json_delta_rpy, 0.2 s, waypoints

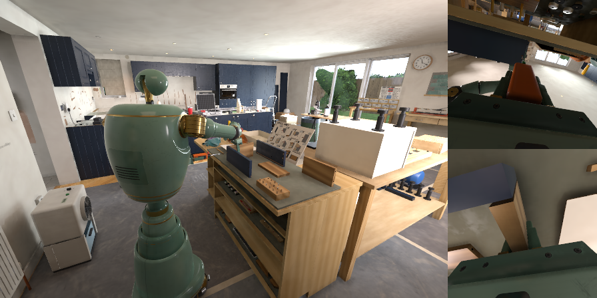R 638 -330 923, 11 -12 -99, 75 66 0, 18. L 433 -97 929, 66 -75 0, 75 66 -1, 42. Base. Camera -759 -629 1431, 91 27 -32, 28 -96 -1

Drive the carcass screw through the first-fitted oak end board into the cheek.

{"right": {"position": {"x": 0.1, "y": 0.5, "z": 1.3}, "rotation": {"roll": -0.3, "pitch": -0.1, "yaw": 0.5}, "grip": 0.00}, "left": {"position": {"x": 4.0, "y": -6.3, "z": 2.5}, "rotation": {"roll": -0.1, "pitch": -0.1, "yaw": 0.0}, "grip": 0.29}, "base": {"forward": 0.0, "left": 0.2, "turn_left": 0.1}}
